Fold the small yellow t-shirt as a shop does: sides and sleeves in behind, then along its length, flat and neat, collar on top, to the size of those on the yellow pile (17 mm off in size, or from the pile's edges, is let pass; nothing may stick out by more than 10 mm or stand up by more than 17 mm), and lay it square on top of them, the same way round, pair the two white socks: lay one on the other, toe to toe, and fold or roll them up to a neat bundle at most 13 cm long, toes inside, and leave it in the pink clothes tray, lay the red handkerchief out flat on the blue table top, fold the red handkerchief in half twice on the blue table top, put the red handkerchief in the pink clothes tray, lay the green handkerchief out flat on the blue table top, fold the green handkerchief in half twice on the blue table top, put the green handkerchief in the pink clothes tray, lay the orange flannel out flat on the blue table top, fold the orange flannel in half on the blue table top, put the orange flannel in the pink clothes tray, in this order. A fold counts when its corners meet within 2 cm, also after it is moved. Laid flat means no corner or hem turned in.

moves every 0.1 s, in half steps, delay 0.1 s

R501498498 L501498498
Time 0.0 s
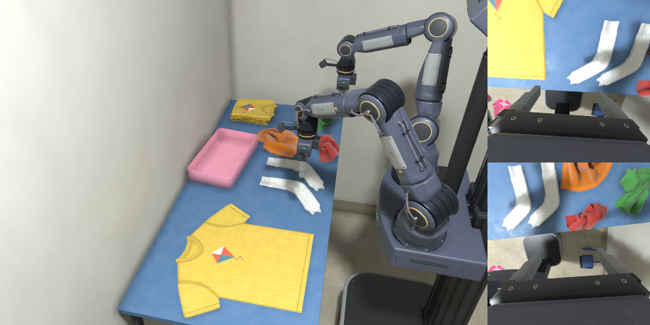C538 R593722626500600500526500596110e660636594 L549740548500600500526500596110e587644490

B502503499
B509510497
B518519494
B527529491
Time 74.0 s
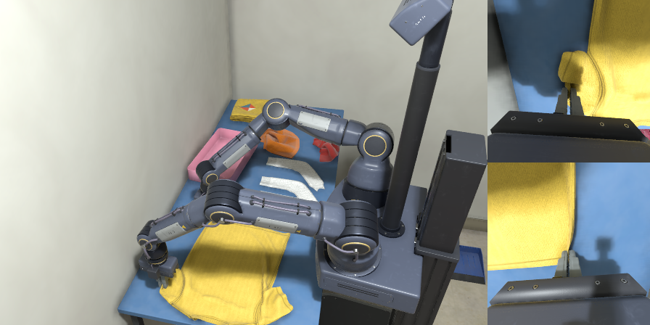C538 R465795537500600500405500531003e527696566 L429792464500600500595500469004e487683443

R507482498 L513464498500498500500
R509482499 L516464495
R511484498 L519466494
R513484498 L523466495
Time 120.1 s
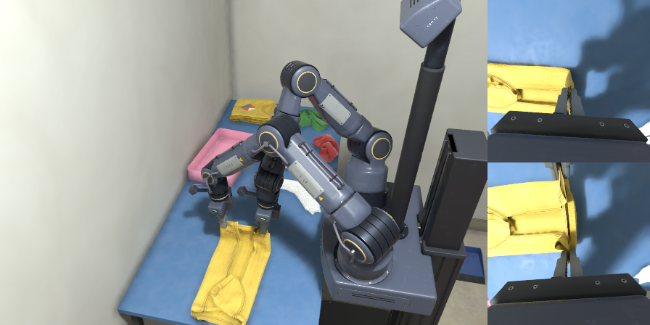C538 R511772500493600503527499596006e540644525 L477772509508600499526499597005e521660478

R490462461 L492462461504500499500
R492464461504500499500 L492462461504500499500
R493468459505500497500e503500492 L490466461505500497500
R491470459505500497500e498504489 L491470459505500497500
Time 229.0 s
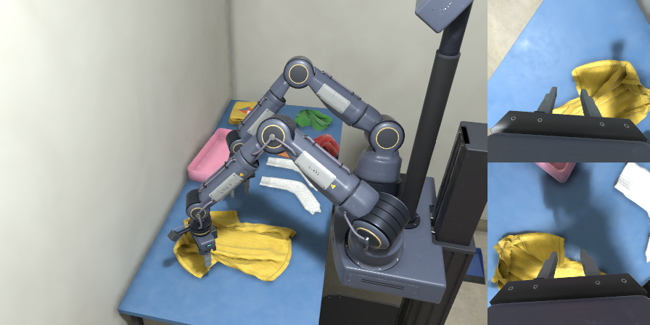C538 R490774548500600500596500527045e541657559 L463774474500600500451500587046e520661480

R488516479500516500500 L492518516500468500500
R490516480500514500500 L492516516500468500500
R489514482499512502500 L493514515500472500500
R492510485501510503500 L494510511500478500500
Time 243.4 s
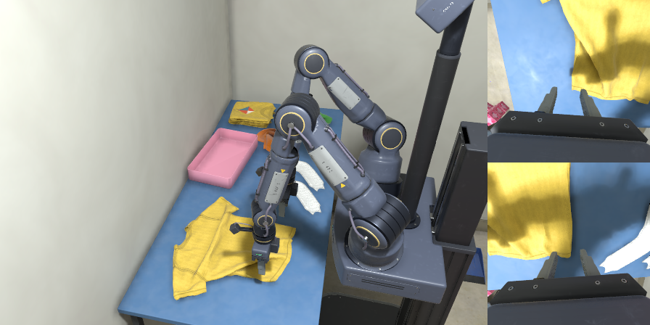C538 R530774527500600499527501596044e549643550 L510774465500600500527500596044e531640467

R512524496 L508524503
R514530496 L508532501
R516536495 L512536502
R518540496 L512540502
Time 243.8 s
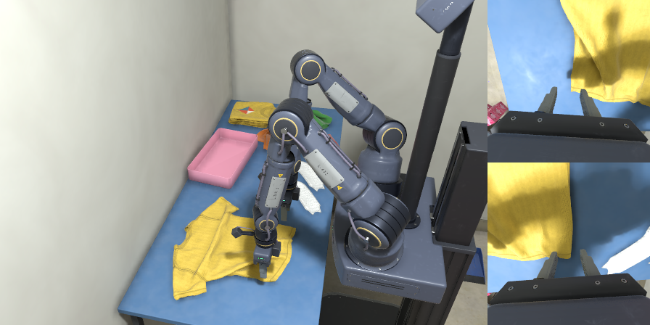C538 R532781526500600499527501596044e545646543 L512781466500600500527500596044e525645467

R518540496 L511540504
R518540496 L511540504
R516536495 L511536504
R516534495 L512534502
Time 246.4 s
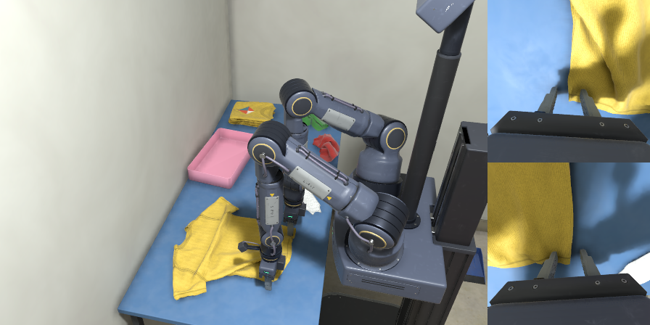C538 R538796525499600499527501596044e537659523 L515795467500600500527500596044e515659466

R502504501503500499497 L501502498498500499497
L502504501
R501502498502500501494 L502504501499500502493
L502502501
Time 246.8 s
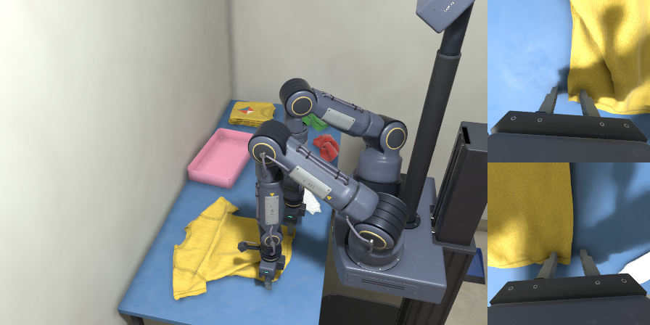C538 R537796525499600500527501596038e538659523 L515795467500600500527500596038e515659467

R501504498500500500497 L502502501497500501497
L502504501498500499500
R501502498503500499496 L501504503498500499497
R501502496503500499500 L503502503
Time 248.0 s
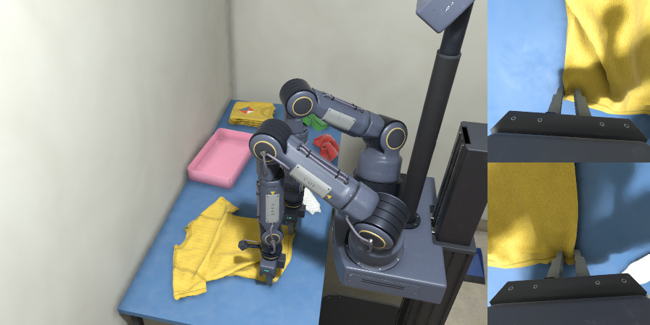C538 R537796523500600499527501596018e538659523 L515795468500600500527500596017e516658468

R501504498502500501496 L504504501500500500497
R501504496 L503504503
R501502496500500500493 L503502503498500499493
R501504496500500500493 L503502503498500499493
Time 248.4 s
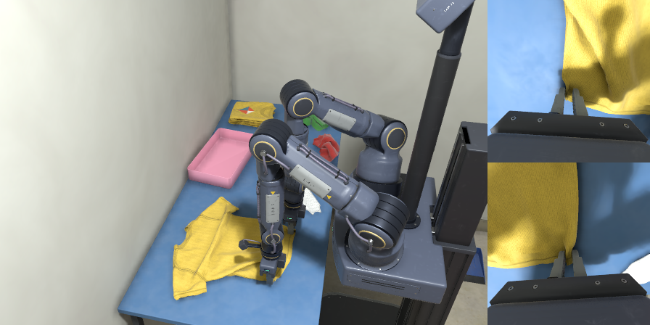C538 R537795522499600500527501596005e538658522 L516795469500600500527500596005e516658469

R501504496 L503504503500500500495
R501504496500500500495 L503504503
hold
hold
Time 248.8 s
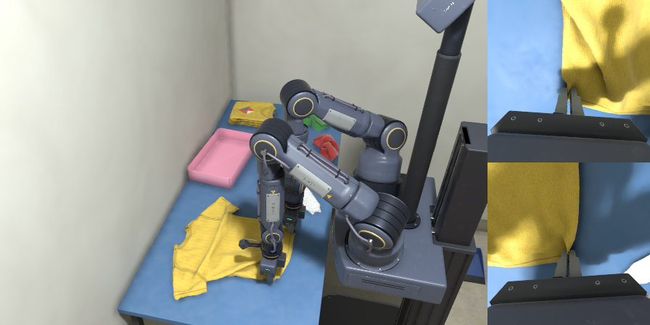C538 R537796522499600500527501596003e538659522 L516795469500600500527500596003e516658470

hold
hold
R503498499501500498500 L503498499498500499500
R503492499 L506492496499500497500
R504486499499500496500 L509486492499500496500
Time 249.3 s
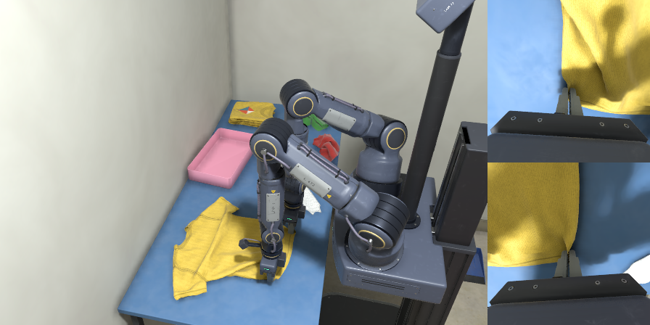C538 R537795522500600500527500596003e538658524 L516795469500600499527501596002e517658470

R506478500498500493500 L510478489497500495500
R508476501498500493500 L510476489497500495500
R510476501498500493500 L513476487498500493500
R510478501498500493500 L514480484498500493500
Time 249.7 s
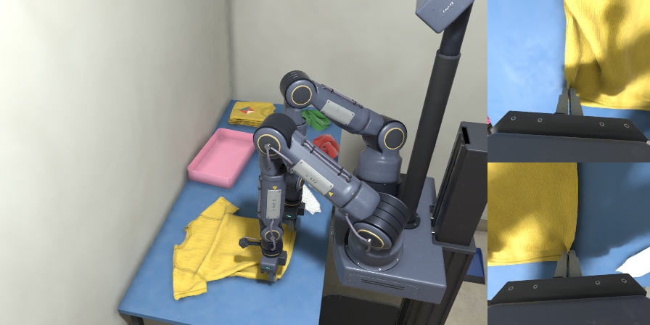C538 R538791522505600499527500596003e539654535 L518791467504600498527500596002e519653469

R510482501499500491500 L514484484496498492500
R513490500499500491500 L514488484496498492500
R513494500499500491500 L515490482497500491500
R515494501497500491500 L517494480499500491500
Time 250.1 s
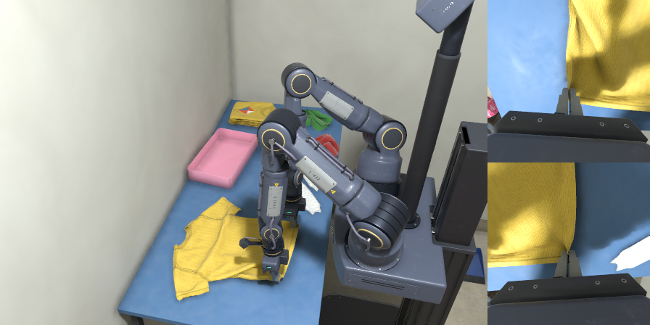C538 R540788522512599498527499596003e540654544 L521787463511599496527501596002e521651469

R516494501497500491500 L519496481497500491500
R516496501497500491500 L520496479497500491500
R518496502497500491500 L522496478497500491500
R519496500497500491500 L522496478497500491500
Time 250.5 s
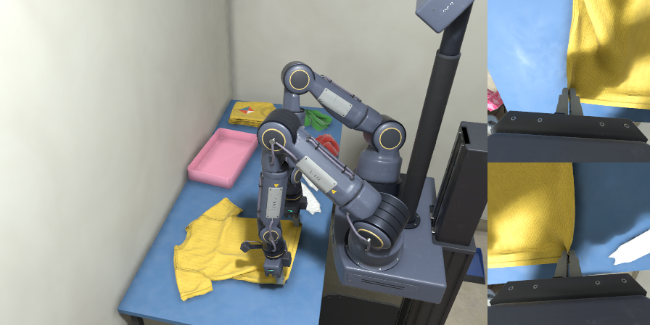C538 R543787522518598495527500596003e540656551 L524787459517598495527500596002e520651468

R517498499499500491500 L520498479497500491500
R515500501500500494500 L517498482498500493500
R512500502500500494500 L513500487497500495500
L506500494
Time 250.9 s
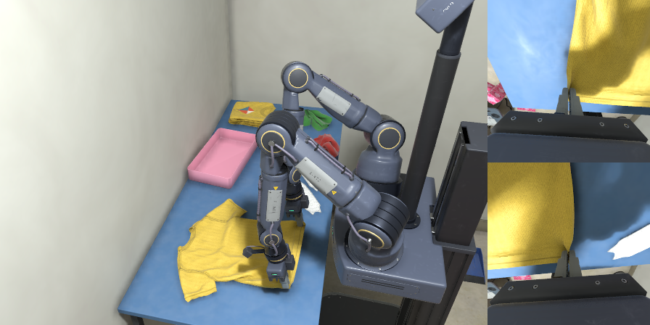C538 R546786522523597494527500596003e540657555 L528786456523597494526500596002e519652467

L501500496
hold
hold
hold
R501498503 L500498500
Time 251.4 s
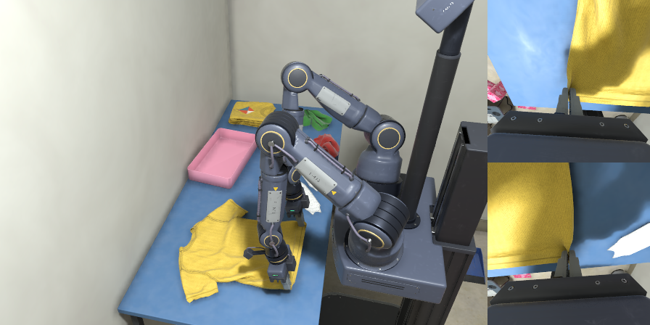C538 R546786522524597493527500596003e540657555 L528787455524597493526500596002e519652467

R497492503503500505500 L496490501501500504500
R490482505503500509500 L489482502502500511500
R479470506505500516500 L479470506504500518500
R472460507508500522500 L472460509505500523500
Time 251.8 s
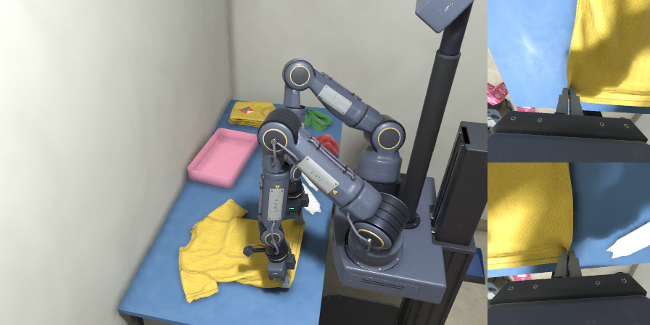C538 R543782523516599495527500596003e542652553 L525782457515599496526500596002e522647465

R465454509508500526500e539442465 L465454509506500525500
R463452511507500528500e544444464 L463452511506502527500
R462448513508500526500 L460448512506502525500
R462448513508500522500 L460448512505500523500
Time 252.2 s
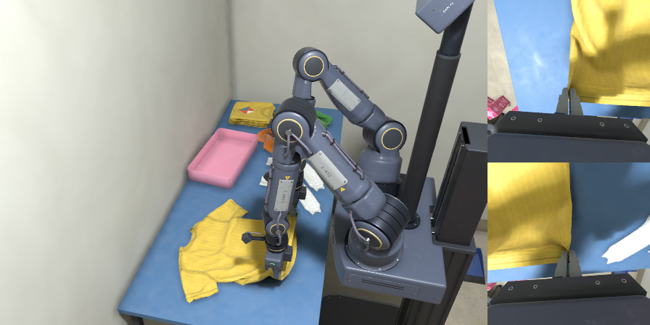C538 R536773525500600500527500596003e551640545 L518773459499600500527500596002e531637460

R460450512506500519500 L461450510504500520500
R460450512506500519500 L459450509504500518500
R460452512506500519500 L459450509504500518500
R460450512506500519500 L458450511504500518500
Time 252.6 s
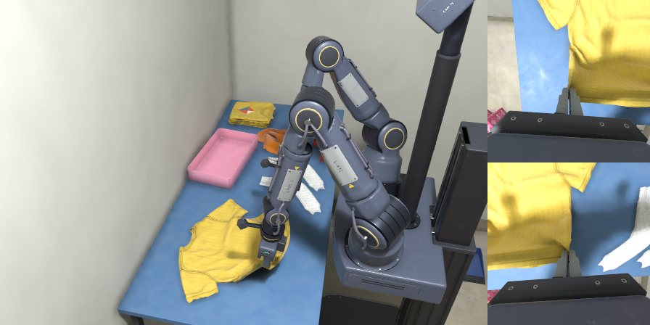C538 R527763527486599504527500596003e560633544 L509763461486599504527500596002e540630457

R459450514507500517500 L458450511504500520500
R460452512505500516500 L461452510504500518500
R460454512505500516500 L461452510505500516500
R459452514505500516500 L458452511503500516500
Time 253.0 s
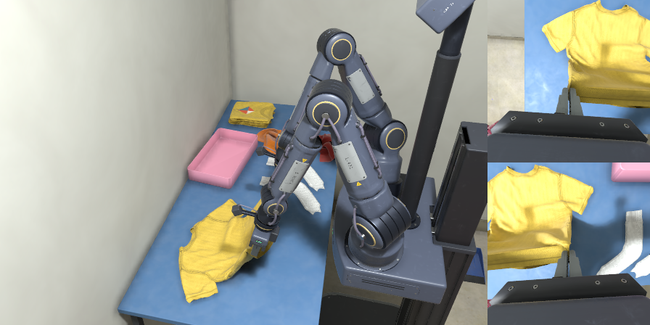C538 R518753529474596507527500596003e567628544 L500753464474596507527500596002e548625454

R460452512504500514500 L458454511501500515500
R458452513504500512500 L458452511502500513500
R458454513504500512500 L458454511502500511500
R460454512504500512500 L459454509502500511500
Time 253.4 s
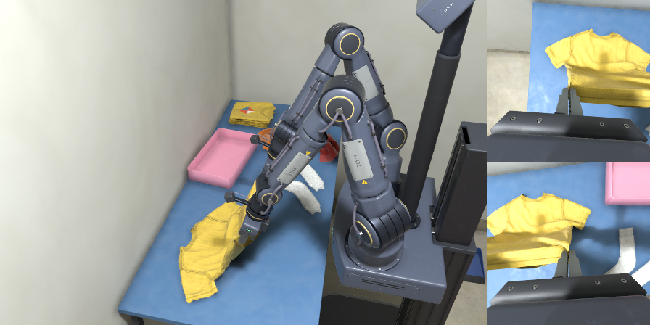C538 R509743532465593510526500596003e572625546 L491743466465593509527500596002e554622454

R460454512502502511500 L459454509502500511500
R460456512503502509500 L461456510502500511500
R460458512503500509500 L461458510502500511500
R465462511503500509500 L463462509502500511500
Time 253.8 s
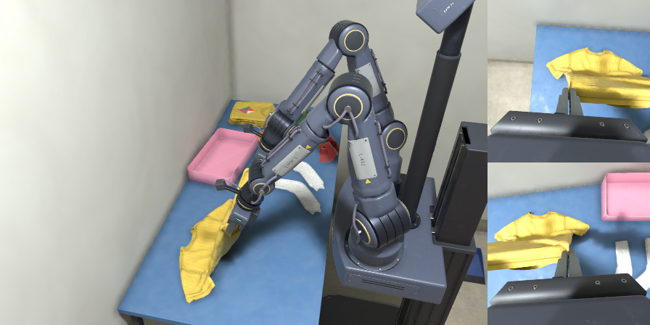C538 R500734534458590512527500596003e575624548 L482734469458590512527500596002e558621453

R472470509503500509500 L470470507501500509500
R481478506 L482478504
R491488503501500503500 L491488501
L498496499499500502500
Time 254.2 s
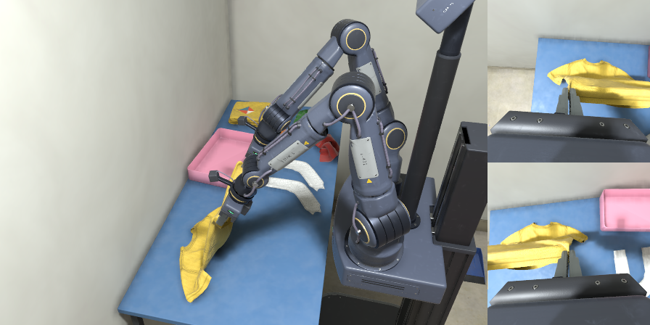C538 R495729535454588513527500596003e576624549 L478729470454588512527500596002e559621454

hold
hold
R504500501
hold
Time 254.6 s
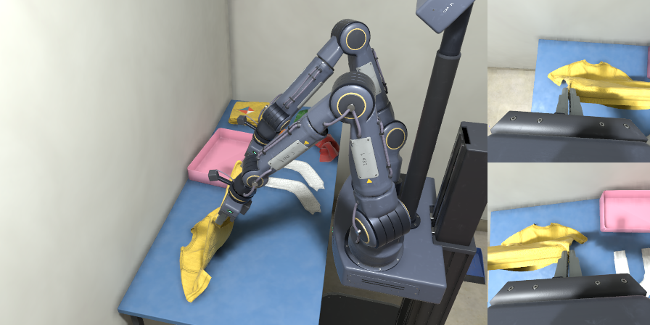C538 R495729535454588513526500596003e576624549 L477729470454588512527501596002e559621454

hold
hold
hold
hold
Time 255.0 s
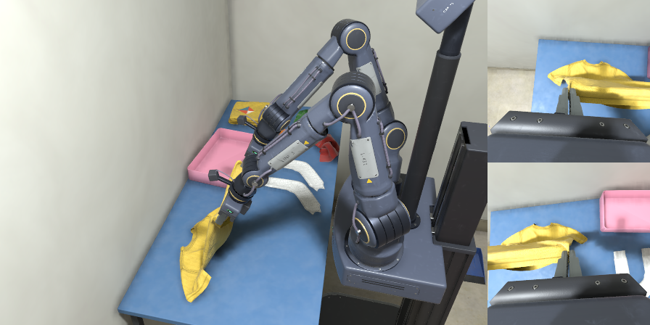C538 R495729536454588513526500596003e576624549 L477729470454588512527501596002e559621454

R509506499 L509506497
R518512498 L516512495
R527520494501500498500 L526520492499498497500
R534524493499500496500e497500497 L531526489499498496500
R538530494e493502496 L535532489497500495500
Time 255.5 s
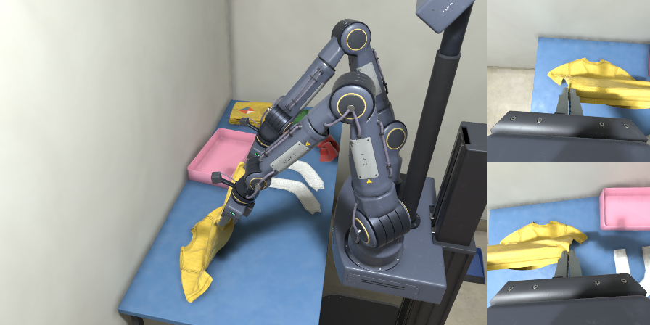C538 R499732535455588513526500596003e576624547 L481732469455588512526501596002e558621453

R541534493499502496500e493500489 L540534488497500495500
R541536491497500495500e491502482 L540534488497500495500
R541536491500500494500e492502478 L540536488499500496500
R541536491499500496500e489502475 L540538488499500496500
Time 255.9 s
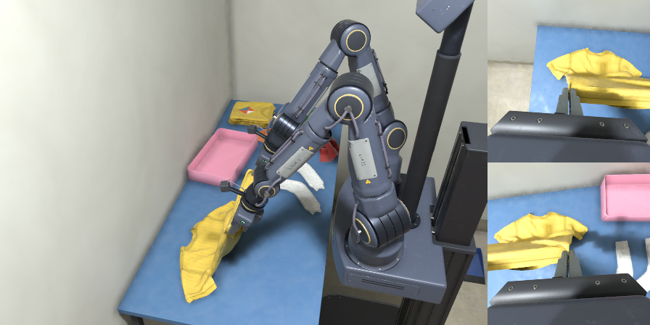C538 R506739533458590511526500596003e575624544 L488739467458590511527501596002e556621452

R541536491499500496500e488504473 L538536487497500495500
R541536493499500496500e486504468 L538536487497500495500
R541540493498502493500e483508463 L538538487497500495500
R539538492498502493500e482508465 L538538487498500493500
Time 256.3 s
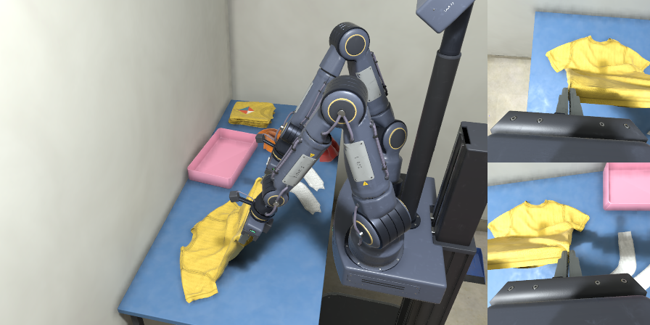C538 R514746531460591511526500596003e573624538 L496746465461591510527501596002e552623451

R539538492499500491500e480512470 L537540489497500491500
R539540492498500489500 L537538489496500488500
R539542492496500486500 L538540487496500486500
R539542492497500484500 L538540487496500486500
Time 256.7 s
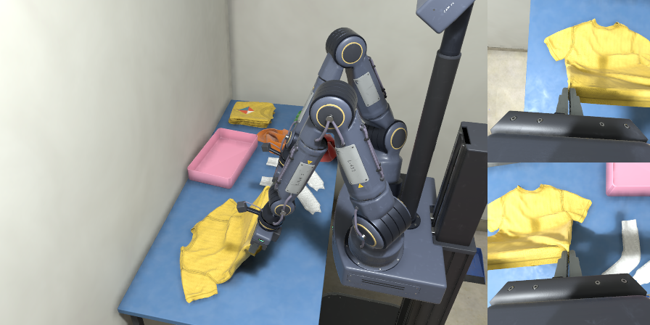C538 R521754529467594509527500596003e568627533 L503754463467594509527500596002e546625451

R541542493497500484500 L537542489494500485500
R539542492497502484500 L537540489494500485500
R539542492495500484500 L539542490495500484500
R539544492495500484500 L538542487497498484500
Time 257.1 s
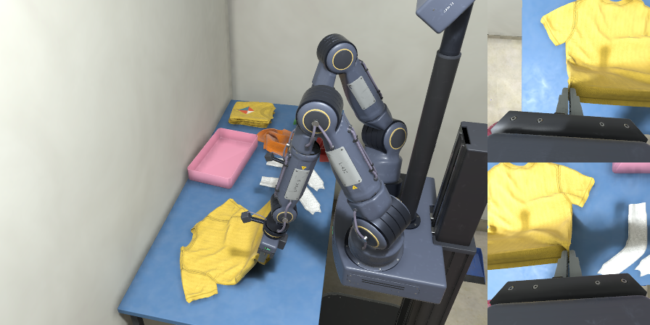C538 R528763527477597507527500596003e561631533 L510763461477597506527501596002e538630453

R539544492496500486500 L537542489496498486500
R539544492497500484500 L537544489494500485500
R536544493497500484500 L535544489495500484500
R535544495496500480500 L533542490494500479500
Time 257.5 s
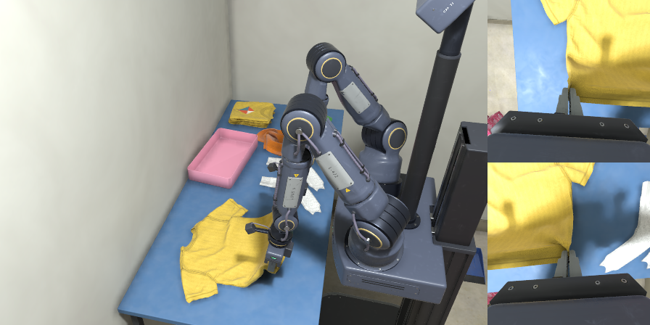C538 R535771525487599504527500596003e554637532 L517772459487599503527501596002e530637455

R536546493494500475500 L535544489493500477500
R535546495493502472500 L535544491492500474500
R534544494492500474500 L532544492492500474500
R537544491492500474500 L535544491493500472500
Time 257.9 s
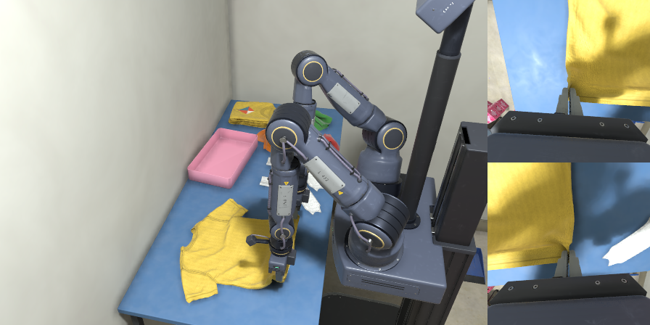C538 R541781524505600499527499596003e544649547 L523781457504600498527501596002e522645460

R537542491494500475500 L535542489492500474500
R534540493494500479500 L533538490494500479500
R530534493496500486500 L530534491496500486500
R525528494499500491500 L526528492
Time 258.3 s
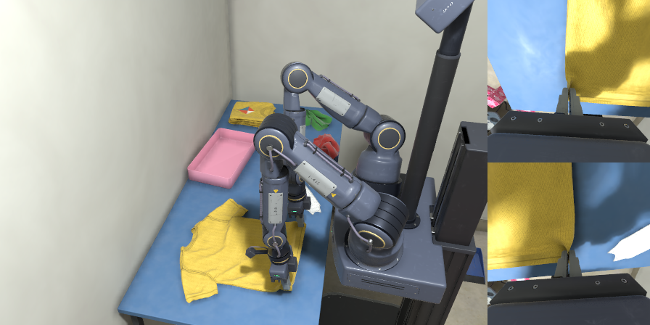C538 R547790522520598494527500596003e538660555 L529789456521598494527500596002e516655464

R520520496500500494500 L522520492497500495500
R513510498 L514510496
hold
hold
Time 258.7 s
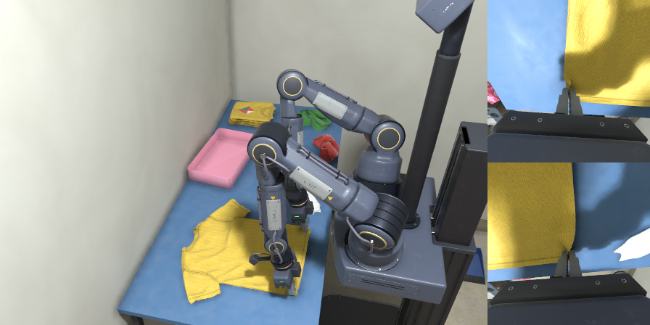C538 R550793521523597494527500596003e536663554 L532793455523597493527501596002e514658465

hold
R504500499500500500509 L505500497500500500509
hold
hold
L503500499
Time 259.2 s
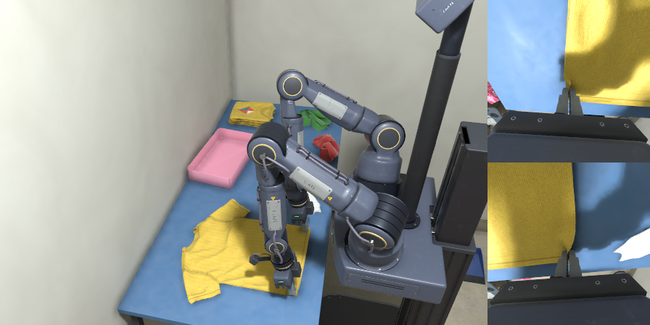C538 R550793521523597494527500596003e536663554 L532793455523597493527501596002e514658464

R504500501500500500509
hold
hold
hold
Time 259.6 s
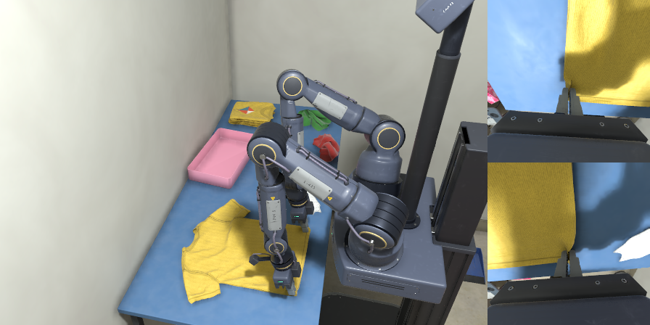C538 R550793521523597493527500596004e536663554 L532793455523597493527501596002e514658464

hold
L504500499500500500509
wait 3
R502498501 L503498497
R502496501e502500507 L501496498
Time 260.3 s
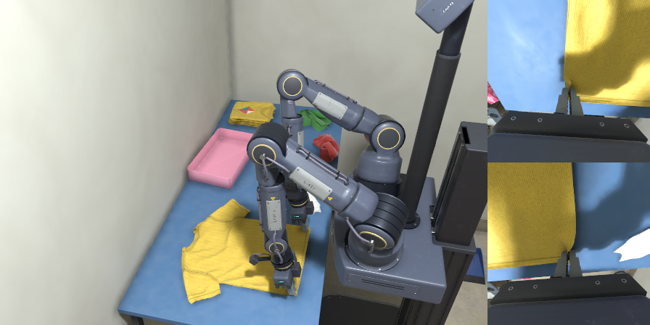C538 R550793521523597493527500596004e536663554 L532793455523597493526500596003e514658464

R499494502501500503500e503496505 L499492497499500502500
R499492504 L498490499501500504500
R499490504501500503500 L498490499501500504500
R499488504503500505500 L498490499501500504500
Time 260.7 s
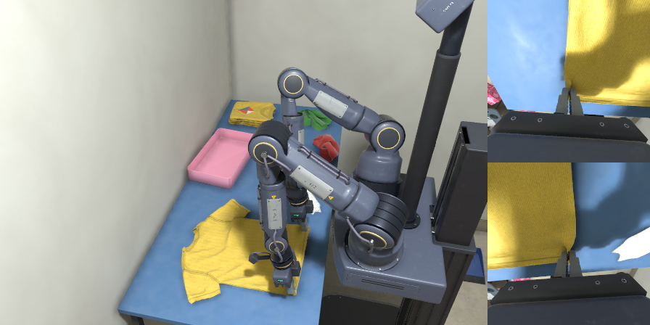C538 R549791522521597494527500596004e537662555 L531791455521598494526501596003e515656463

R499488504503500505500 L496490499501500504500
R499490504503500505500 L496490499501500504500
R499490504 L496490499501502504500
R497490503501500503500 L496488499501502504500
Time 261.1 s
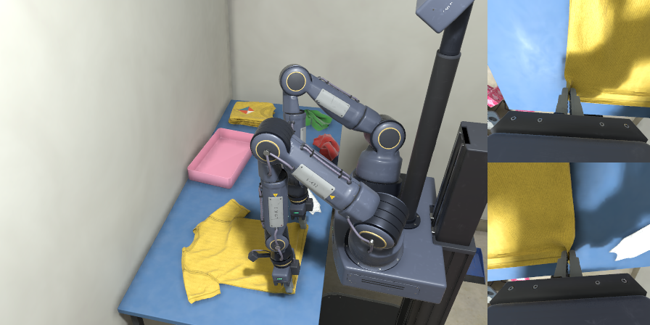C538 R548789522518598495527500596004e539658553 L529789455517598495527501596003e516653462

R499490504501500504500 L496488499501500504500
R498490506503500505500 L496490499501500504500
R499488504503500503500 L497490497501500504500
R499490504503500503500 L497490497
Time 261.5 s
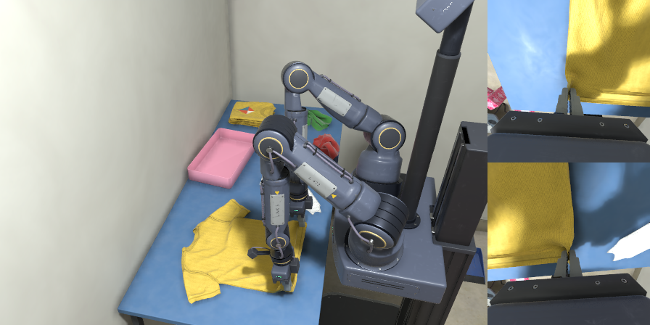C538 R546787523514599496527500596004e540655551 L528787455514599496526501596003e518651461

R498490506 L496490499501500504500
R498490506501500503500 L496490499
R498490506501500504500 L499490497501500504500
R498490506503500505500 L497490497
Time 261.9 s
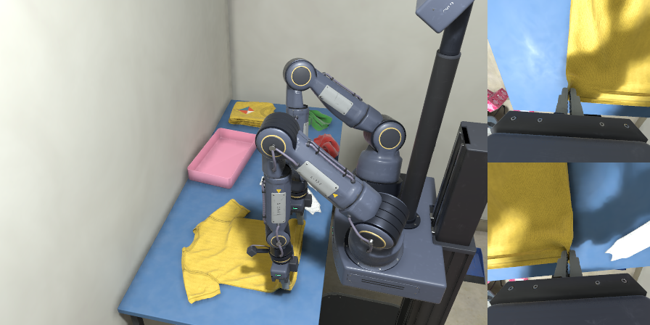C538 R545785523512599496527501596004e542653551 L527785455512599496526500597003e519649460

R498490506 L497488497501500504500
R501490504503500503500 L494490498
R500490506 L494490498499502504500
R498490506501500503500 L495490496501502504500
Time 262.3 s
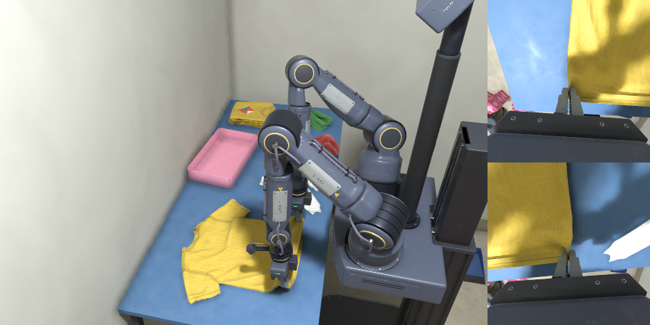C538 R544783524509600497527500596004e543650550 L525783455510599497526500596003e521646459

R498490506501500503500 L497490497501500504500
R500490506503500503500 L497490497
R500490506503500503500 L497490497499500504509
R497488508503500503509 L495488496501500504500
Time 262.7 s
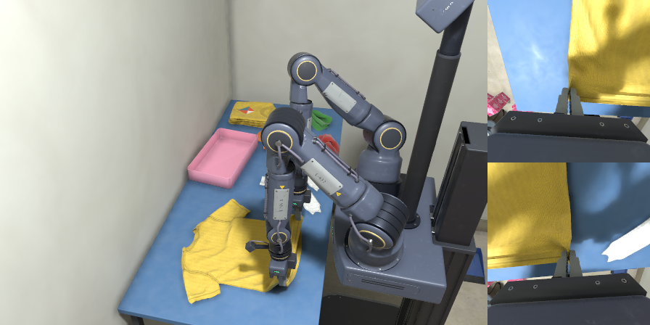C538 R543781525507600498527500596004e545647549 L524781455507600498526500596004e523644458

R499490508503500503500 L495490496501500504500
R502492507 L497492497
R503496505502500501500
L501496496499500502500
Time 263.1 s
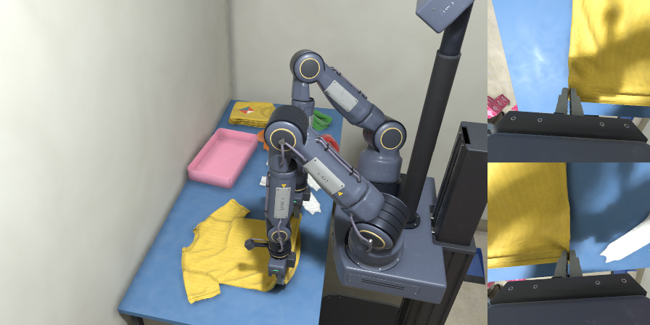C538 R542779525505600498527500596004e547646549 L523779455505600499526500596004e524642457

hold
hold
hold
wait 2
R506502502501502498490 L505504497496500499490
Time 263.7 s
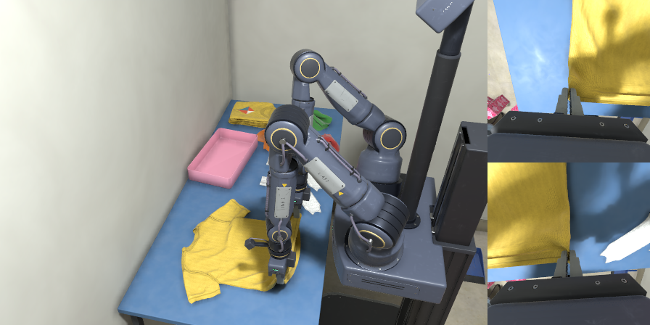C538 R542779525505600498527500596004e547646549 L522779455505600499526500596004e524642457

R507506498501502496500 L507508498497500497500
R509510497500500494500 L510512501497500495500
R513514494499500491500 L512514502496500492500
R513518492499500491500 L516516501497500491500
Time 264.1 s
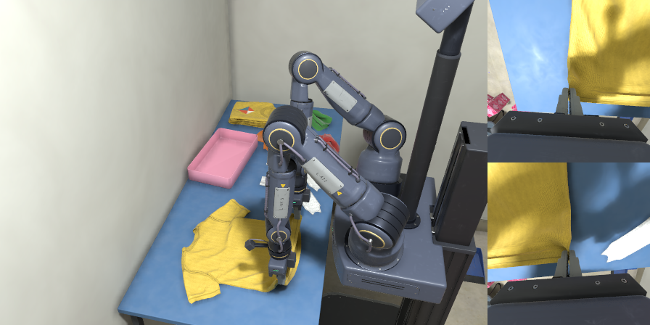C538 R543781524508600497527500596003e545648551 L524781456508600497526501597002e523644460

R513518492499500489500 L516516501497502491500
R516518491498500489500 L517518499497502491500
R515518492498500489500 L516518501497500491500e490524524
R515518492497500491500 L519518500498500489500
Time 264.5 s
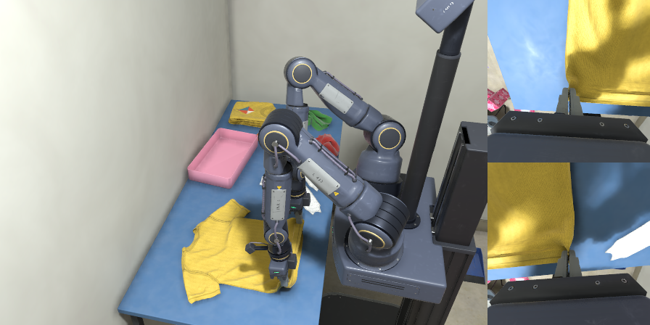C538 R545785522516599496527500596003e541654554 L527785456515599495527501596002e520649463

R515518494499500491500 L517518499497500491500
R515518494500500494500 L518518498498500493500
R515518494499500496500 L516518497497500495500
R517518493499500496500 L516518497
